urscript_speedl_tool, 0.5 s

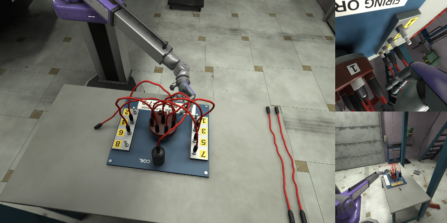R 58 686 496, -53 -17 -83, 77 30 -56, 28, tips 15 27 122, 24 69 123, 6 70 123, -9 31 77, -18 31 66. Base. Camera 823, 2 82 57, 100 -2 0

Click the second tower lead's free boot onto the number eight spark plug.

speedl(in_tool([0.030, -0.129, -0.045, -0.60, -0.10, -0.15]), a=5)
rq_move(180)
set_thumb([0.004, 0.005, 0.003])
set_index([0.000, -0.007, 0.001])
set_middle([0.000, -0.007, 0.000])
set_ring([0.000, 0.000, 0.000])
set_little([0.000, 0.001, 0.008])
set_base([0.000, 0.000, 0.000])
